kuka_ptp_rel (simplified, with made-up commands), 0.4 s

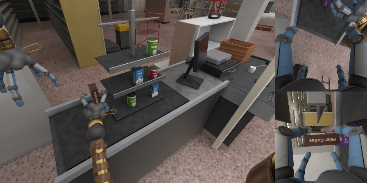R joints 88 -36 -104 103 -44 -25 -128, 793 109 223, 99 4 -12, -12 70 -71, 125, tips 0 -72 179, 72 0 179, 0 72 179, -72 0 178. L joints 57 109 -83 92 109 -96 128, 698 356 442, 0 0 -100, 0 -100 0, 195, tips 0 110 179, 110 0 179, 0 -110 179, -110 0 179. Torso joints 422. Camera 120 -15 798, 76 -18 -63, -23 -97 0

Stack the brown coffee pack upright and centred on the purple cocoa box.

R: PTP_REL {A1 -9.74, A2 1.77, A3 5.13, A4 6.96, A5 -2.49, A6 -2.97, A7 2.64}
R: GRIP(124.9)
L: PTP_REL {A1 -0.13, A2 -0.05, A3 -0.09, A4 -0.21, A5 -0.05, A6 -0.02, A7 -0.10}
